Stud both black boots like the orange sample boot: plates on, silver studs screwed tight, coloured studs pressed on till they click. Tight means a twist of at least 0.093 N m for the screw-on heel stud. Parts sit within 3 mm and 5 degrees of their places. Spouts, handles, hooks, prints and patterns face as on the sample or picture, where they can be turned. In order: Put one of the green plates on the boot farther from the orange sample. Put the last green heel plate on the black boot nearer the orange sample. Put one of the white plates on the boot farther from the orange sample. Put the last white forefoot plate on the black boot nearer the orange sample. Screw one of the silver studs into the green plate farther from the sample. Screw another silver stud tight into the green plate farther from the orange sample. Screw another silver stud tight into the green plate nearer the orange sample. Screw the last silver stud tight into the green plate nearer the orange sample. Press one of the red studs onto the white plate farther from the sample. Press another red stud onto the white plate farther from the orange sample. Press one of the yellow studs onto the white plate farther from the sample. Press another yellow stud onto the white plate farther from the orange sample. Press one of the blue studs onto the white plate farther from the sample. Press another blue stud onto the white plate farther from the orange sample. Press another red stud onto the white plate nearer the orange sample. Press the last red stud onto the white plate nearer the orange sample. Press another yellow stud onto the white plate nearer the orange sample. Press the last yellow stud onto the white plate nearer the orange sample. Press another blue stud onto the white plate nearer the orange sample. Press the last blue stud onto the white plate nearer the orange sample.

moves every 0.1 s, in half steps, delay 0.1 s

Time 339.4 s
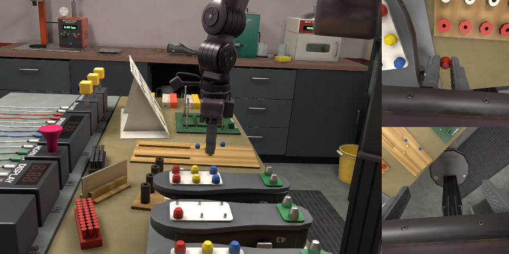C519 R556478591500600500559500581110e628413628 L514582449500600500516500599015e545440455

L473492400
L475494400
L475496400
L474500402
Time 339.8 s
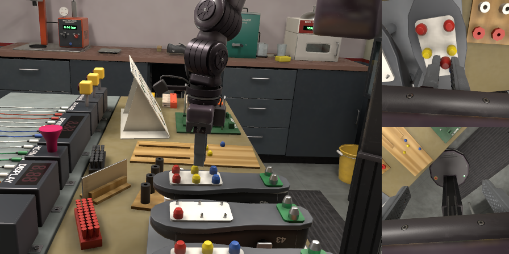C519 R556478591500600500559500581110e628413628 L507580426500600500516500599015e544444453

L478504410
L481508423
L487510439
L491512454498502499500
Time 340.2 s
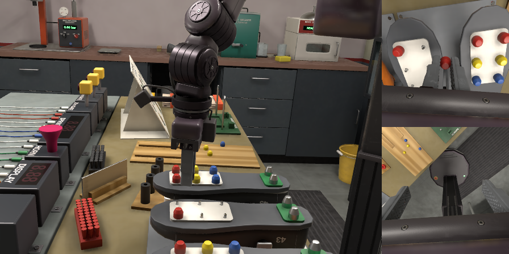C519 R556477591500600500559500581110e628413628 L501581405500600501516499599015e544455449

L497512472
L505510489
L507504498
hold
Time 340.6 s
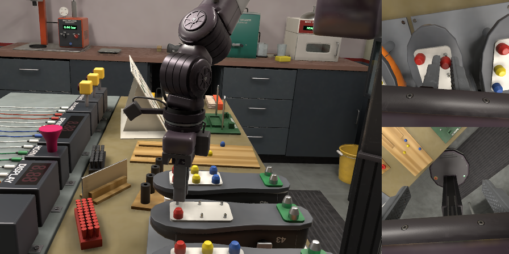C519 R556478591500600500559500581110e628413628 L499584398501600500516500599015e543462447

hold
hold
L503502505
L498504506
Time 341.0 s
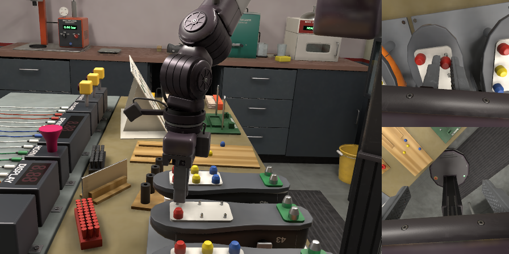C519 R557478591500600500559500581110e628413628 L499584398500600500516500599015e543463447

L500506506500504500500
L507508504
L510512503
L510514503
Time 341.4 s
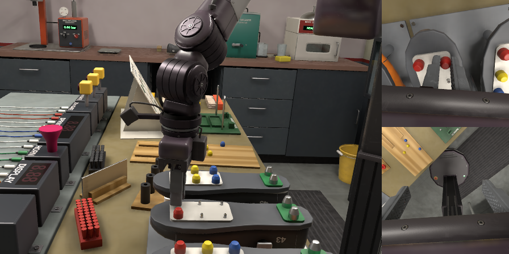C519 R556478591500600500559500581110e628413628 L498586398501600500518500598015e543465447

hold
L510506503
hold
hold
